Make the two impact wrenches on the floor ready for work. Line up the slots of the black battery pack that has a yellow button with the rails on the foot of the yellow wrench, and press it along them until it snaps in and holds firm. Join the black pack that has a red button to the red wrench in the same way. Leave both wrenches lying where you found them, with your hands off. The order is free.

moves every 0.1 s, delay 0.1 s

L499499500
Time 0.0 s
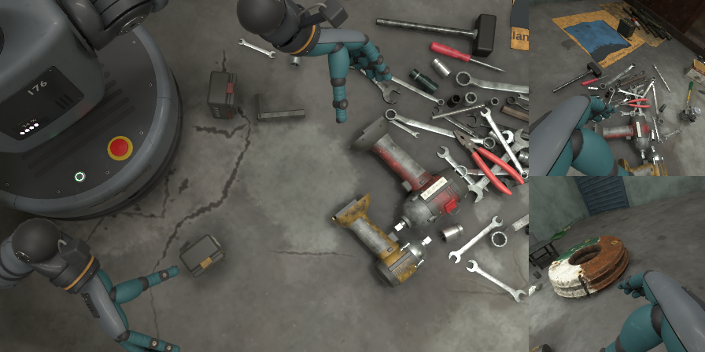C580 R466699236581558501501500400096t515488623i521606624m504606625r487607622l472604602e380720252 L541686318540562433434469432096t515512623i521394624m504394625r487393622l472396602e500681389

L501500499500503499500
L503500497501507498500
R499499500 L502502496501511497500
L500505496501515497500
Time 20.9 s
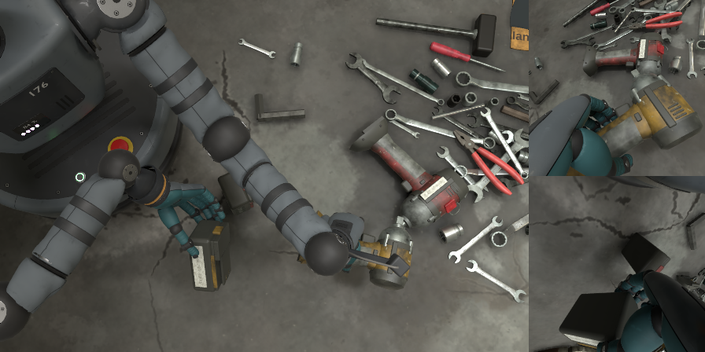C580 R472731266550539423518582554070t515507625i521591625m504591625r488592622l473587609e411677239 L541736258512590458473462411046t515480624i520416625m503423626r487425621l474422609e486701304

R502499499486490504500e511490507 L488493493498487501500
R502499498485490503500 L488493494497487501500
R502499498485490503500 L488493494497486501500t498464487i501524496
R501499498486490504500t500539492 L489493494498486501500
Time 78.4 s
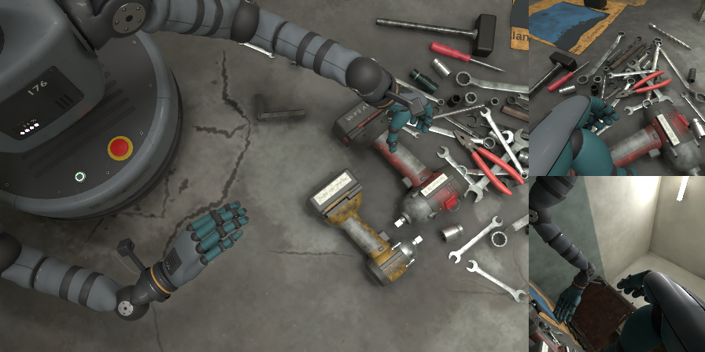C580 R487725270586537536518413546096t516488623i522606624m504606625r488607621l472601604e382725260 L575746317515582445419477445072t515497624i521410625m504410626r487410622l472408608e492715366

hold
L500499500
hold
hold
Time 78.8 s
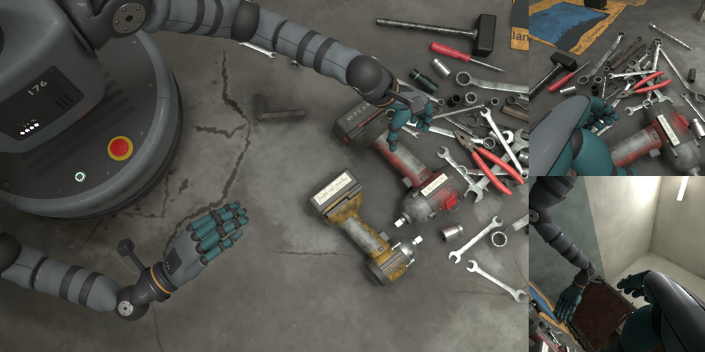C580 R487725270586537536518413546096t516488623i522606624m504606625r488607621l472601604e382725260 L575745317514582445419477445072t515497624i521410625m504410626r487410622l472408608e492715366

hold
hold
hold
hold
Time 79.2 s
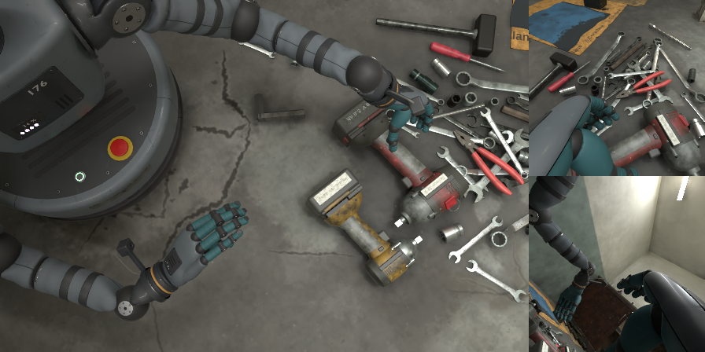C580 R487725270586537536518413546096t516488623i522606624m504606625r488607621l472601604e382725260 L575746317514582445419477445072t515497624i521410625m504410626r487410622l472408608e492715366

hold
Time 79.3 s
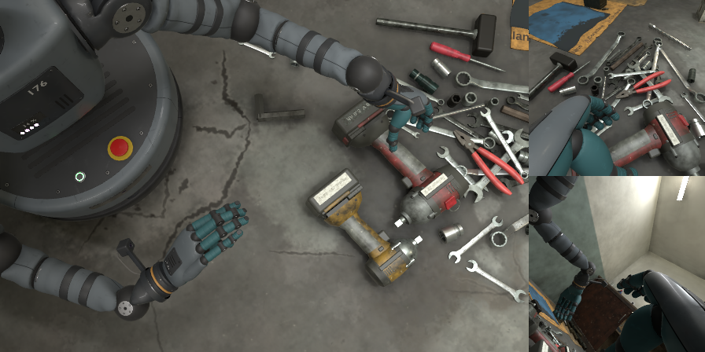C580 R487725270586537536518413546096t516488623i522606624m504606625r488607621l472601604e382725260 L575746317514582445419477445072t515497624i521410625m504410626r487410622l472408608e492715366

hold
hold
hold
hold
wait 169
done
